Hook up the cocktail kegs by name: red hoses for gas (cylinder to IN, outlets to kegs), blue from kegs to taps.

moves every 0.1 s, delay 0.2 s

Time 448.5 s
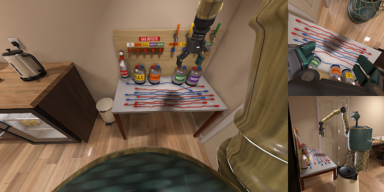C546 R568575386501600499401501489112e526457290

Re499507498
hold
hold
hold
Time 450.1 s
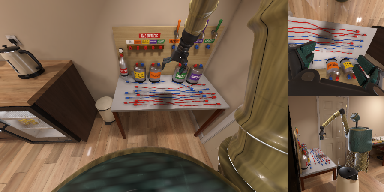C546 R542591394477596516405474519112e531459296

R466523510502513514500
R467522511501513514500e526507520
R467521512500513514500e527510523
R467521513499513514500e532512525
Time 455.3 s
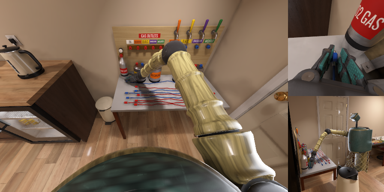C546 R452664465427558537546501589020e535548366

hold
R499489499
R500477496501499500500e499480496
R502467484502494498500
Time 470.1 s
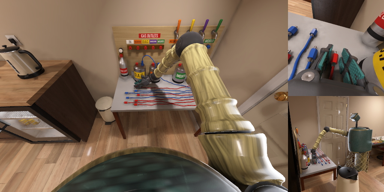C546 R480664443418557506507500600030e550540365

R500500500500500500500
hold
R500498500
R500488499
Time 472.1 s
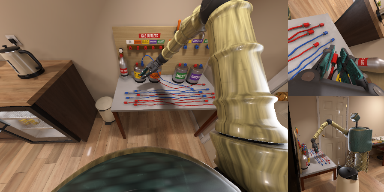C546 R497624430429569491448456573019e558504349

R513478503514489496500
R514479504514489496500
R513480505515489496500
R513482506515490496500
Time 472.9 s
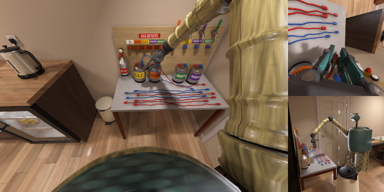C546 R509606435439579503423440524019e565490338

R511491516515491493500
R510492518515491493500
R510495520515492493500
R510497522515492492500
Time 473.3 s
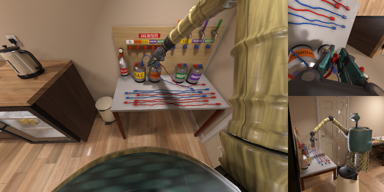C546 R514602441445582512417444501019e566488337

R510499524515492491500
R509500525515492491500
R509500525515493491500
R510500526515493491500
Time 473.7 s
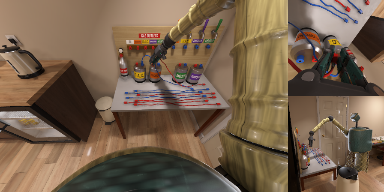C546 R518602451452585524412457479019e566489337

R509500526515493490500
R509501527514493489500
R509501526514494489500
R509504524513494490500
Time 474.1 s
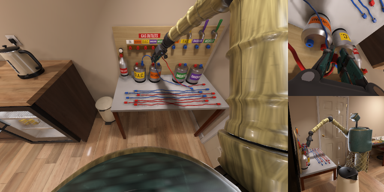C546 R522602463460584537411475461019e566492340

R508508521511495490500
R505514513507496492500
R502517506504497495500
R501511502
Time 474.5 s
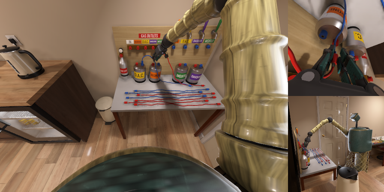C546 R526605473470582548414498450019e563497344

R501503500500500499500
hold
hold
hold
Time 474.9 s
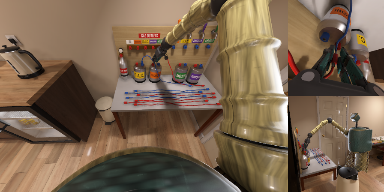C546 R526608474471582549414500449019e562498345

hold
hold
hold
R498504501
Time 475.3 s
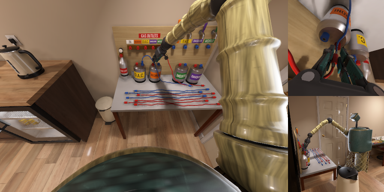C546 R526608474471582549414500449019e562498345

R497509502500500499500
R498510501
R499507500
R500507499
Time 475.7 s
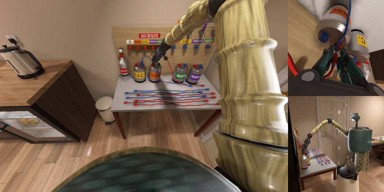C546 R526611475472582549414501449019e561500346

R499510499
R498514499
R497516498
R499508500498500499500
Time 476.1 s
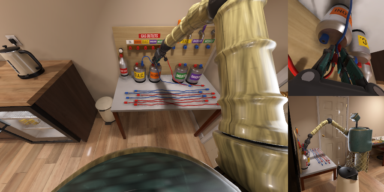C546 R526612475472582550414501449019e562500346

hold
R500506500
hold
R500507499
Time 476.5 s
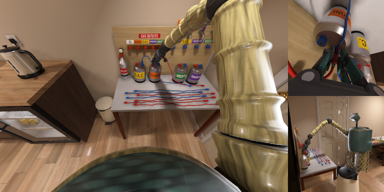C546 R526614475472582549414501449019e561501347

R500513499498500500500
R500520498496499499500
R500527498495499499500
R500532497494499498500
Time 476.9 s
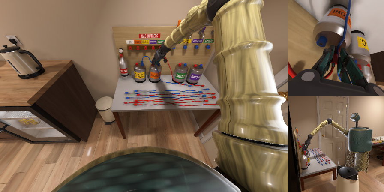C546 R526615475471582550414501449019e562502348

R500532497
R500530498
R500523499494500497500
R500515500496500497500
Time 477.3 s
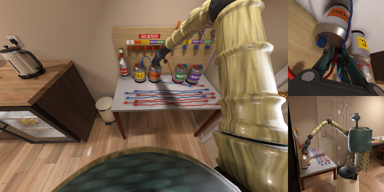C546 R526615475470581550414500448019e565503349

R499509501497500498500
R499504501498500498500
R499503501
hold
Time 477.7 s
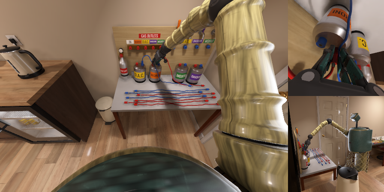C546 R526615475471582550414500449019e564502348

R500503501
hold
R500504501
R500508500
R500514499498500499500e494506505
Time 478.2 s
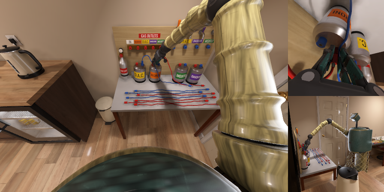C546 R526615474471582549414501449019e562502348

R500520499496500499500e492509507
R500526498495499499500e492512508
R500530498494499499500e491514509
R500534497492499498500e489515510
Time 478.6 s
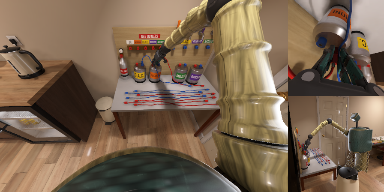C546 R526616475471581550414501449019e563503349

R500535497e487515510
R500531497
R500522498495500497500
R499514500497500497500
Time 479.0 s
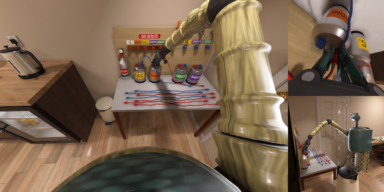C546 R526616475470582549414499448019e564504350

R499506501498500497500
R500501501500500498500
R500500501
hold
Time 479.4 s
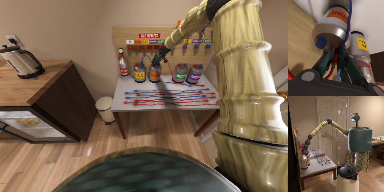C546 R526616474471582549414500449019e562502348

hold
R500500501501501499515
hold
hold
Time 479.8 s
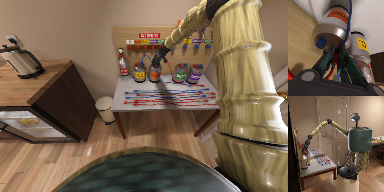C546 R526616474472583549414501449020e561502348

R499501501
R501495497
R503486490500499500500
R512481481498497499500
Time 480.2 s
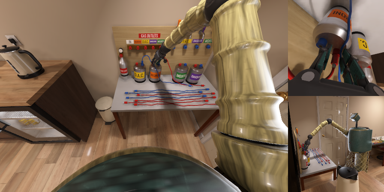C546 R526615474472582549414501449034e561501347

R524480472495495498500
R535483466492492496500
R540489464489489494500
R543494463487487493500
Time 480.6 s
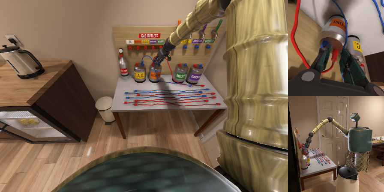C546 R535607463472586542418501443034e568492340

R544496464487487492500
R547497465488487492500
R547499468488487491500e510495494
R551502473487488490503e504499499
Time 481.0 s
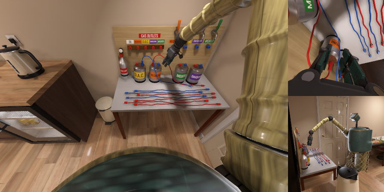C546 R552605450475594524428498430034e575488335

R551507479488488488500
R553512483488488487503
R554514487489490486500
R554517492490491485503
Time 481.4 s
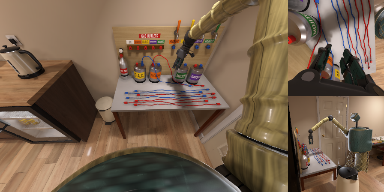C546 R574607439487599504442495419038e579487333

R553520495490491484500
R552522498491492484503
R553524499492493483500
R552526499492493483503
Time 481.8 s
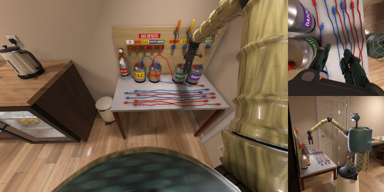C546 R597614436508599489452494412044e577494339

R551527499493493482500
R549528499494493482504
R549529499495493482500
R549530498495492482500
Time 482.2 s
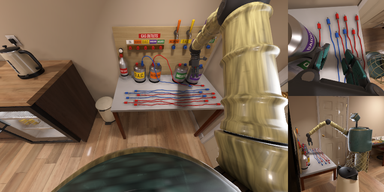C546 R622627435536591480461495408051e572509350

R547531498495492482500
R546532497496492482505
R547532497497492482500
R545529497498492483503
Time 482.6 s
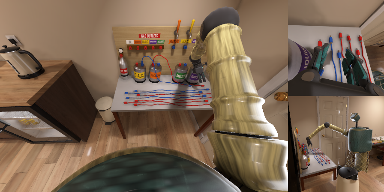C546 R643640434560577479470497405056e567524359

R542527498498492484500
R534521499499494487500
R523513499500496490500
R513507499500497494500
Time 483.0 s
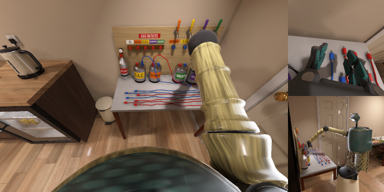C546 R660651434577562483480499402059e563541365

hold
hold
hold
R500507499500500499475
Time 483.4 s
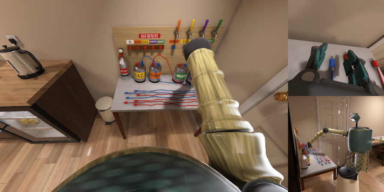C546 R664653434580558485482500402059e561545366

R500515500
R500517500
R500514500
R500512499
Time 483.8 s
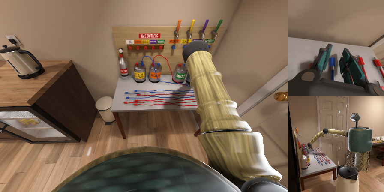C546 R664658434581557485482500402034e561550367

R499510499
R499506500
hold
hold
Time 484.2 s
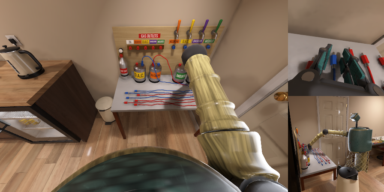C546 R664663434581557485482500402034e561553368

R500499500501500500465
hold
hold
hold
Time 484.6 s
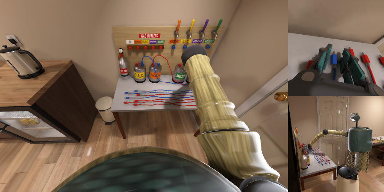C546 R664663434581557486482501402021e561553368

R500497500
R499488500501501501500
R499477499503503504500
R497465500506505507500
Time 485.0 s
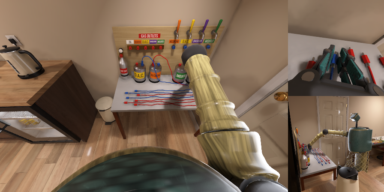C546 R664661434580558486482501402019e562551367

R496460501508507510500
R494462502510508512500
R494468502510509513500
R493472502510509513500
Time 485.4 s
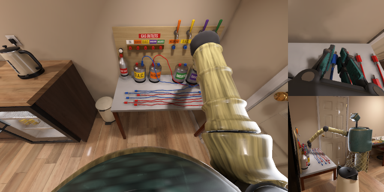C546 R662646434570570486472509404019e569533362

R493471503510509513500
R493471503511509513500
R493470503511509513500
R493471502510509513500
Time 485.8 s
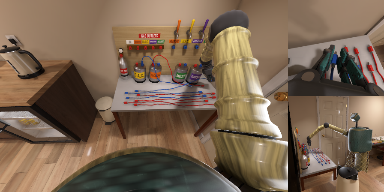C546 R660635435556582489459516410019e577522356

R493471502510509513500
R493471502510509513500
R493471502510509513500
R493472503511509513500
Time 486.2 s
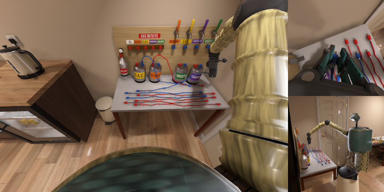C546 R656622436536593498442520421019e591507344

R493473505511509513500
R494475507510509512500
R494477509510509512500
R493481512511509513500
